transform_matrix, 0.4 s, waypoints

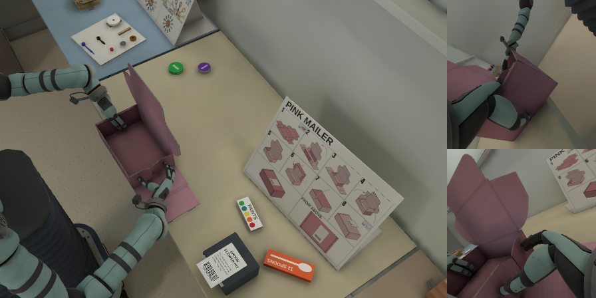R 480 -133 52, -2 97 -24, 100 2 0, 75, tips 12 -5 104, 18 83 106, 3 83 105. L 475 115 21, 26 -19 -95, -5 98 -21, 5, tips 11 -32 103, 18 -49 104, 3 -50 105. Base. Camera 289 -826 1207, 30 47 -83, 84 -54 0
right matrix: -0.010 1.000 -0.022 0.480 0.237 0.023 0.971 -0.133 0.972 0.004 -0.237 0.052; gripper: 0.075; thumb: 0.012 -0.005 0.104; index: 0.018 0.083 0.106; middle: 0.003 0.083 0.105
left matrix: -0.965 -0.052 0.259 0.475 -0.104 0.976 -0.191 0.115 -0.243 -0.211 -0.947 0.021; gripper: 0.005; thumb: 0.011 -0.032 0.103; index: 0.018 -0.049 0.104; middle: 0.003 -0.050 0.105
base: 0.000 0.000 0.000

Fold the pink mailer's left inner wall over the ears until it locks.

right matrix: -0.008 1.000 -0.021 0.479 0.238 0.023 0.971 -0.080 0.971 0.003 -0.238 0.050; gripper: 0.081; thumb: 0.013 -0.013 0.102; index: 0.018 0.091 0.103; middle: 0.003 0.089 0.105
left matrix: -0.963 -0.044 0.267 0.475 -0.098 0.977 -0.191 0.116 -0.252 -0.210 -0.945 0.009; gripper: 0.000; thumb: 0.014 -0.044 0.098; index: 0.017 -0.041 0.101; middle: 0.003 -0.045 0.102
